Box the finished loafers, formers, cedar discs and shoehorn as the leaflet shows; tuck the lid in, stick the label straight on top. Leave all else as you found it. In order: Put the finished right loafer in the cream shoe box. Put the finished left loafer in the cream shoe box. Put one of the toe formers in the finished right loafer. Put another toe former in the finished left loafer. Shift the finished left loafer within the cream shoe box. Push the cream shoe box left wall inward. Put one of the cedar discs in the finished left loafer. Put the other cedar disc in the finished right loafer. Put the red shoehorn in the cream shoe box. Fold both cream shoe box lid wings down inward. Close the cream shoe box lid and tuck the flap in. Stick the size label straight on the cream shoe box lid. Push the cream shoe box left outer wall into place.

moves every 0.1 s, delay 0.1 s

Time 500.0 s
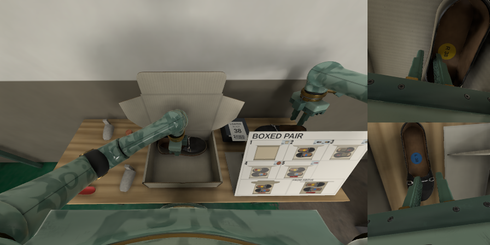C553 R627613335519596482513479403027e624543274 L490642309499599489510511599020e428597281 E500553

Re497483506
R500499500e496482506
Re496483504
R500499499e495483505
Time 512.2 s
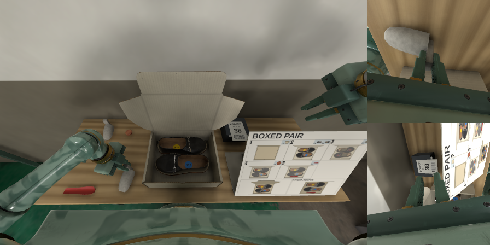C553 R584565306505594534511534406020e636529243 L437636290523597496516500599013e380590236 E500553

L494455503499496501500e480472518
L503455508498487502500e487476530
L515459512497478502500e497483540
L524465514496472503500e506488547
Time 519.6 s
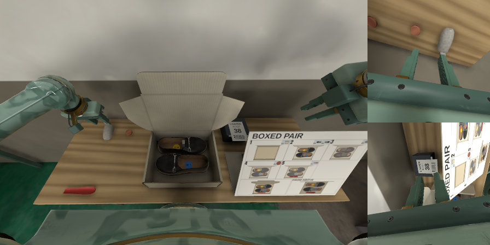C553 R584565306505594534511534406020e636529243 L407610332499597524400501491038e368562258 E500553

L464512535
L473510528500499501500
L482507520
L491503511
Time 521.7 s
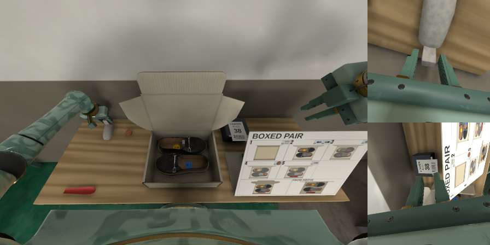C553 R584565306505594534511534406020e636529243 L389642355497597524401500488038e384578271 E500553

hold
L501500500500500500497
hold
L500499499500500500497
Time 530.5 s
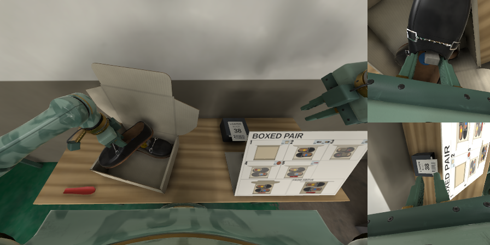C553 R584565306505594534511534406020e636529243 L434615309517598506436506577039e372571257 E500553

L458502531501480501500e496493497
L466508535501476501500e504503505
L484517537501473503500e514516517
L501524537501471504500e523524525
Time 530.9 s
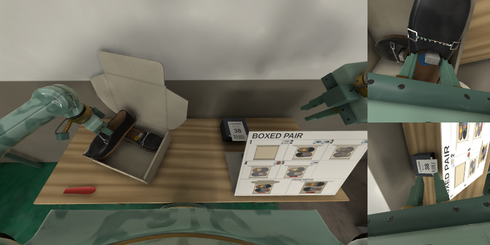C553 R584565306505594534511534406020e635529243 L416616323515598512417506555038e370569256 E500553

L512522529501477503500
L514514518501485502500
L509507507501492502500
hold
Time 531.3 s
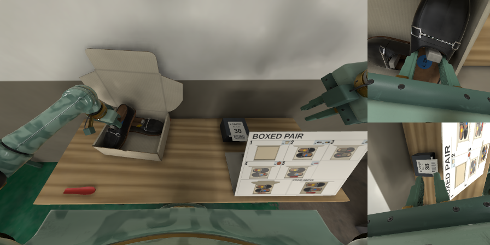C553 R584565306505594534511533406020e636529243 L419625335505599516403501525038e379577264 E500553

L501499502
hold
hold
hold
hold
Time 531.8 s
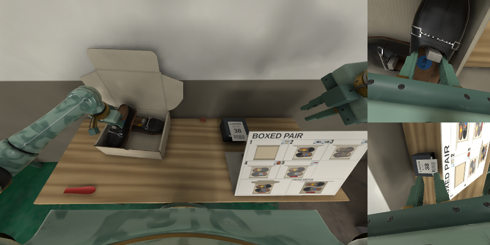C553 R584565306505594534511534406020e636529243 L419625335503599516403500522039e380578265 E500553

hold
hold
hold
hold
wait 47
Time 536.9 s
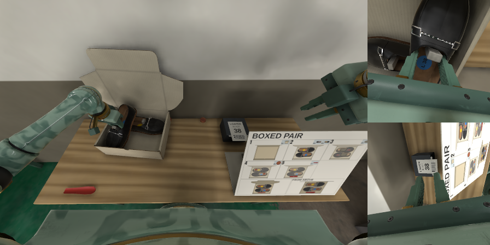C553 R584565306505594534511534406020e636529243 L419625335503599516403500522039e380578265 E500553

hold
hold
hold
hold
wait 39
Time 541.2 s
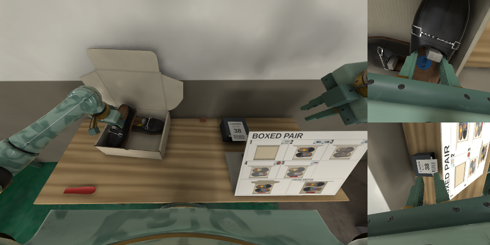C553 R584565306505594534511534406020e636529243 L419625335503599516403500522039e380578265 E500553

hold
hold
hold
hold
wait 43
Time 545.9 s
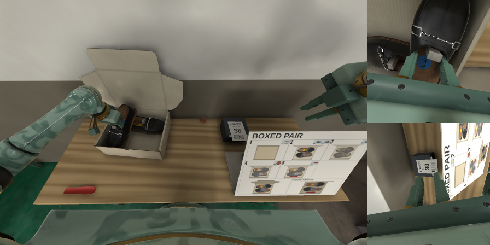C553 R584565306505594534511534406020e636529243 L419625335503599516403500522039e380578265 E500553

hold
hold
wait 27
L502493496500506499500
L504488490500513500500
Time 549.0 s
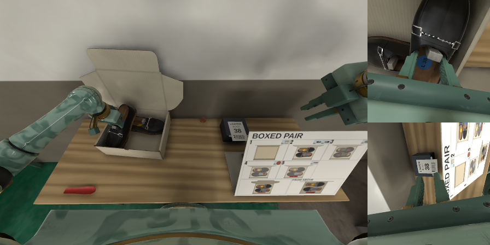C553 R584565306505594534511534406020e636529243 L419625335504599516403500523039e380578265 E500553

L507488489500517500500
L508490492500520500500
L509493494499521500500
L509496496499520500500
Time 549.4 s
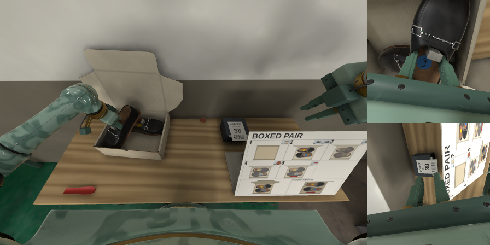C553 R584565306505594534511534406020e636529243 L422621331508599514413500549039e377575264 E500553

L509497496499520499500
L509498496499520499500
L509498496500520500500
L509499496500520500500
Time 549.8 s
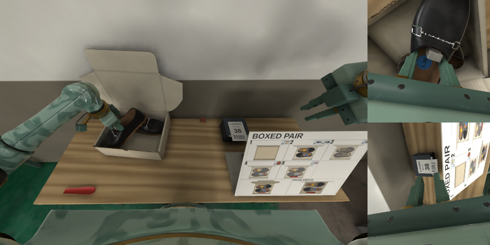C553 R584565306505594534511533406020e636529243 L426620330513599509432502574039e378575265 E500553

L509499497500520501500e506505505
L508499497500520502500e507505506
L508500497499520501500e506503506
L508500498499520501500e506502507
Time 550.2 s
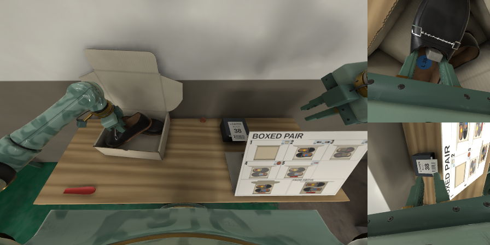C553 R584565306505594534511533406020e636529243 L430620328514599504459502591039e381577267 E500553

L507500498500520502500e506502507
L507500499500519502500e507503507
L506500499500517502500
L505500499500514502500
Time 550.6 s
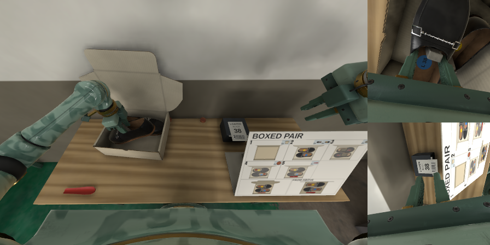C553 R584565306505594534511533406020e636529243 L433621328512599499488502599039e384578271 E500553

L503500500500507501500
hold
hold
hold
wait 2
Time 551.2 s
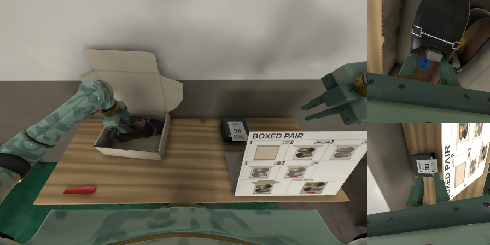C553 R584565306505594534511533406020e636529243 L434621328511599498498502600039e385579272 E500553

hold
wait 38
L500507498501501504500
L501515497501501508500
L502517497501501510500
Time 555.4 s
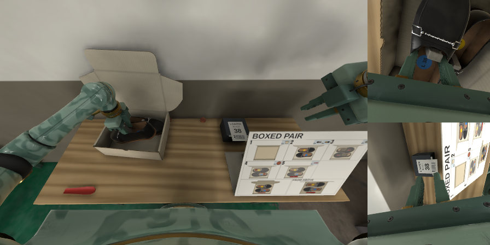C553 R584565306505594534511533406020e636529243 L434624327507600499498501600039e386579272 E500553

L503517497501501510500
L504517498501500511500
L506515499501500512500
L506512500501500511500
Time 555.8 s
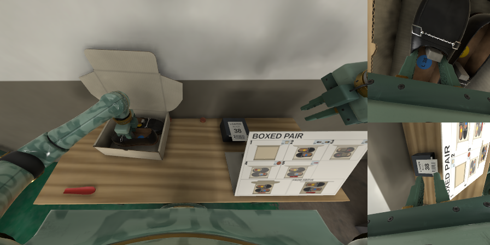C553 R584565306505594534511533406020e636529243 L436632327490599500499500600040e390583274 E500553

L504510500501500509500
L503508501501500507500
L503506501500500505500
L502504502500500503500
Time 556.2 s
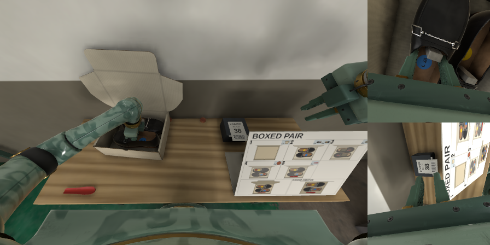C553 R584565306505594534511533406020e636529243 L438637327477597502499498600040e396585278 E500553

L502503503
hold
hold
L500500500
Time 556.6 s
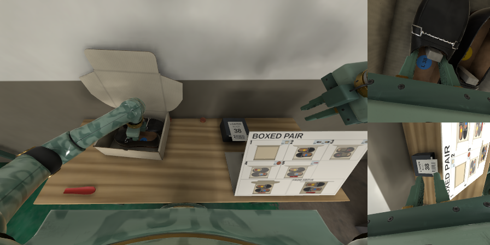C553 R584565306505594534511534406020e636529243 L438638328475597501500498600039e398585279 E500553

L500500500500500501497
hold
L500499500500500501497
hold
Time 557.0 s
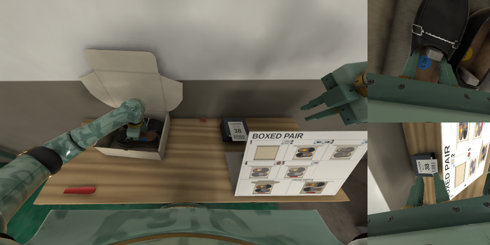C553 R584565306505594534511533406020e636529243 L438638328475597501500499600031e398586279 E500553

L501499500501500500497
L505499500
L511500499500500500497
L516499498
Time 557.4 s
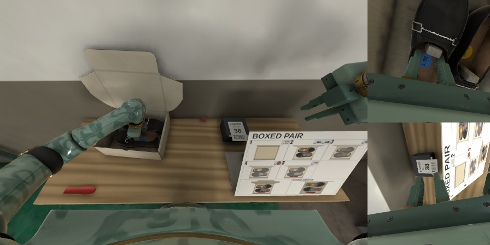C553 R584565306505594534511533406020e636529243 L440638328475597502500498600025e399586279 E500553

L518497498500500500497e512503506
L511497499e509503503
L504499499500500500497
hold
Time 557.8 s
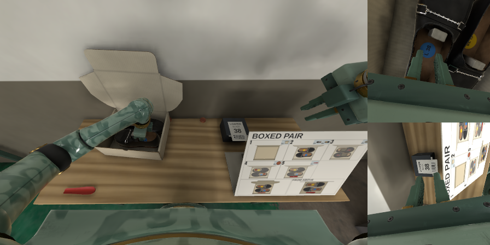C553 R584565306505594534511534406020e635529243 L445637328474597502500498600019e403587281 E500553

L500500500500500500496
R500500501500501500536 L500498500
R499501505501506503500 L502489499
R497503510502514506500 L505480499
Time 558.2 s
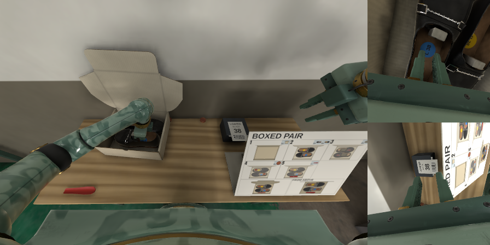C553 R583565307505594534509534406043e635528243 L446637328474597502500498600015e403587282 E500553

R496506516502522509500 L506474499
R494507521502528512500 L506471500500499500516
R494507523503531513500 L502467502502494498500
R494507524504532514500 L498467503505488497500
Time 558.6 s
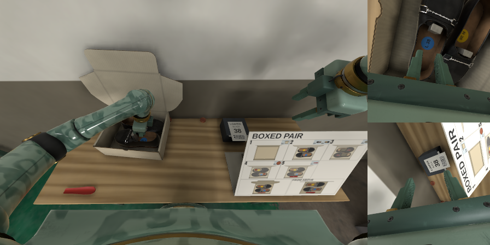C553 R581568315503593536470535411056e634526247 L448625328475597503498497600032e402580287 E500553

R493507523504532514500e494489514 L494479505508479494500
R494507523503531514500 L491492509511471492500
R494506522502528513500 L489499510512469490500
R495506519502525512500 L489499511512469489500
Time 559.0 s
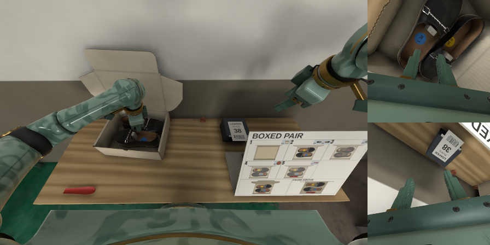C553 R579571326501592539426527438056e632521254 L445617331482598509462485591032e396573287 E500553

R496504514502519510500 L489499510511468489500
R498503509502513507500 L489499510511468488500
R499501504501506503500 L489498510510469487500
R499500501 L490498509509470486500
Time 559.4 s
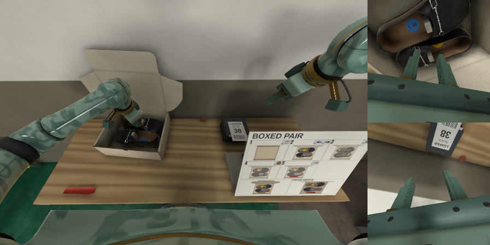C553 R577573331500591541410517460056e630519259 L441617336492598520421482558032e390575281 E500553

R499499500500500500500 L491499509507472486500e491506485
L491499508506475487500e493506486
L493499506504481490500
L496499504503488493500
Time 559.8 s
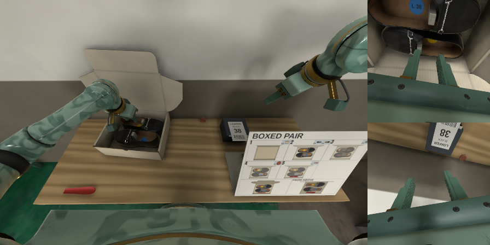C553 R577573331500591540410517460056e629519259 L436617340502596529402496519031e385577274 E500553

L498499502502494497500
hold
L500500500500500500500
hold
hold
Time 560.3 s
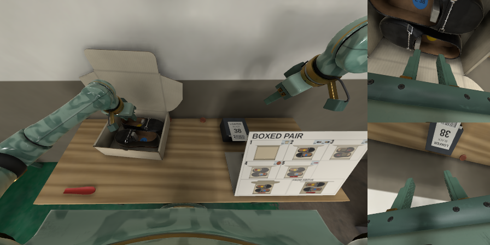C553 R577573331500591540410517460056e629519259 L436617341503595531401500511031e384577273 E500553

hold
L500499499 B500503500
B500512500
B499525501
B498535502
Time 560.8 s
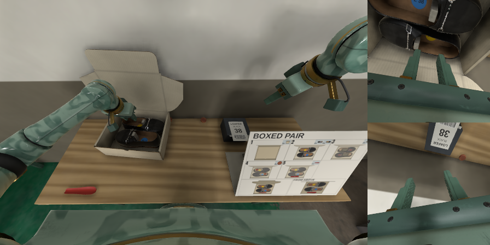C553 R577573331499591540410517460056e628519259 L435616340503595531401500511031e383577273 E500553

B498542502
B499545502
B499544501
B499538501
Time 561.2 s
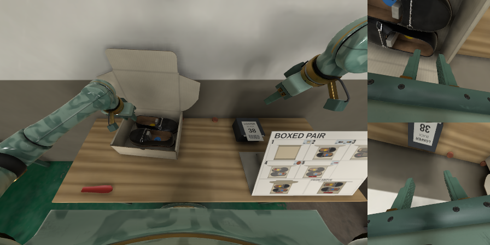C553 R577573331500591541410517460056e629519259 L436616341503595531401500511031e384577273 E500553

B499530501
B499519501
hold
hold
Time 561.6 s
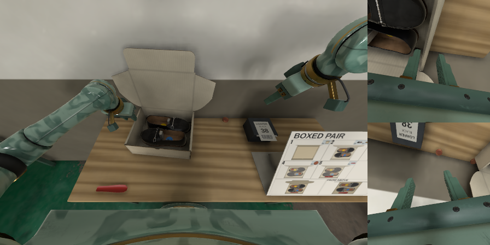C553 R577573331500591541410518460056e630519259 L436617341504595531401500511031e385577273 E500553

hold
hold
hold
hold
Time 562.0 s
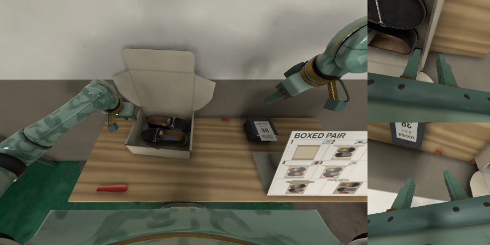C553 R577573331500591541410517460056e629519259 L436617340503595531401500511031e384577273 E500553

hold
R508506495501507506500 L501508502
R514514490503514513500 L502516504
R508527491504518516500 L503519505
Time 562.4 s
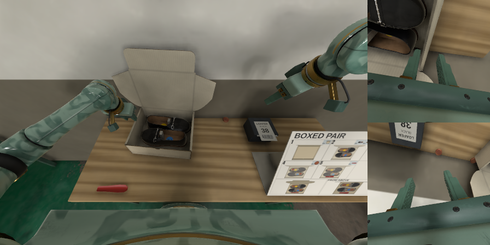C553 R579574331498591541408514464056e631521257 L436618341503595531401500511031e385578272 E500553

R498539496503519516500 L502519505
R489544508502515510500e498513512 L501519505e503505499
R483545519501509504500e490507533 L500517506e506508499
R481544526500505500500 L500514506
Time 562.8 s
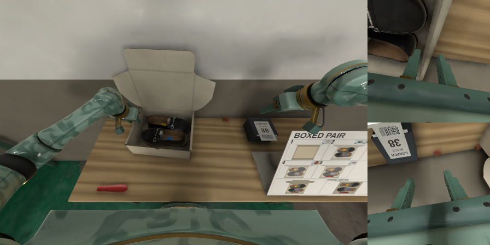C553 R579590330491588547401495490056e633530253 L437627343503595530401500511031e387581273 E500553

R483543528500504499500 L501512504500500500494
R483542529501503498500 L500507501
R482541529501502498500 L500501500501500500494
R482541530500502498500
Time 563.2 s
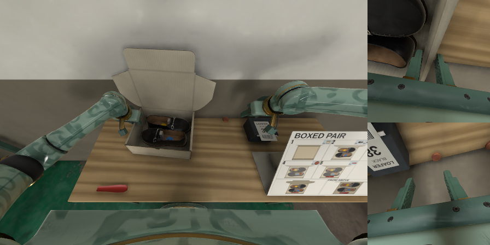C553 R571609342495588547400496497056e625533273 L437632345503595530401500511025e390584272 E500553

R483539529500502497500 L500499500500500500494
R486530523
R490520516501501498500e480510518 L500500499500500500495
R495510508 L500499499
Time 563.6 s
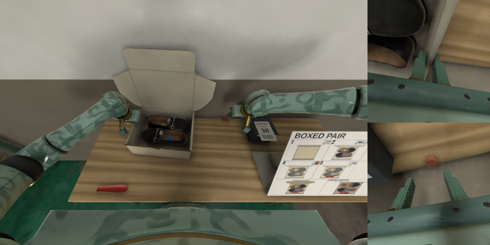C553 R564626354499589546400499500056e612541288 L437632345503595531401500511014e390584272 E500553

L500499499500500500497
hold
R499499500
R499501501
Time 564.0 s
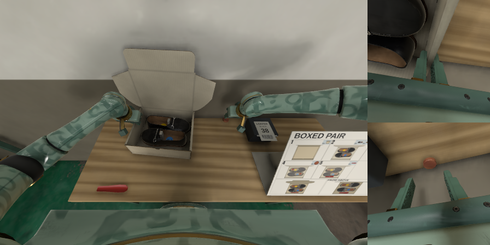C553 R563629357500588547400500501056e609542291 L437632345503595531401500511009e390584272 E500553

R499510505
R498520511500499500500
R498526515
R498528516
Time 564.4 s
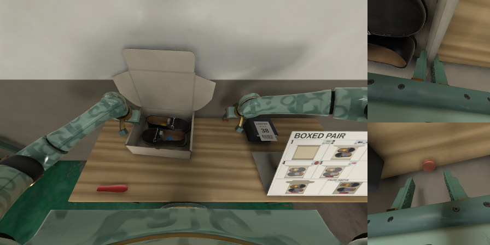C553 R563634359500588547400500500056e607545293 L437632345503595531401500511009e390584272 E500553

R499523514
R500516511
R500508506
R500502502
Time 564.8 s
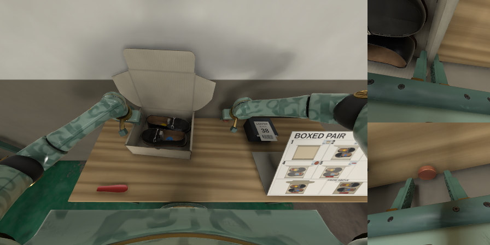C553 R562644366500588547400500500056e600552296 L437632345503595531401500511009e390584272 E500553

hold
hold
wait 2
R500501499
R500503499
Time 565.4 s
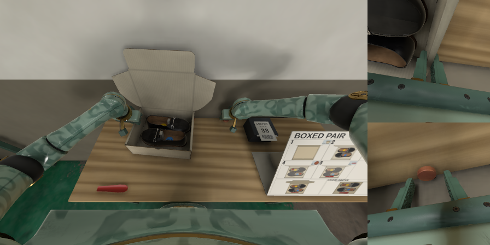C553 R562645366500588547400500500056e599553296 L437632345503595531401500511009e390584272 E500553

R500504500
R500504500e498500501
R501504499e498500501
R501504499e499502500
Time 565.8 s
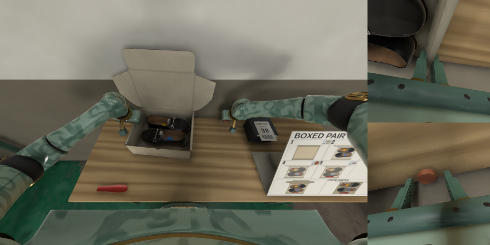C553 R562647366500588547400500500056e598554297 L437632345503595531401500511009e390584272 E500553

R501504499e499503500
R501505499e499503500
R500499500
hold
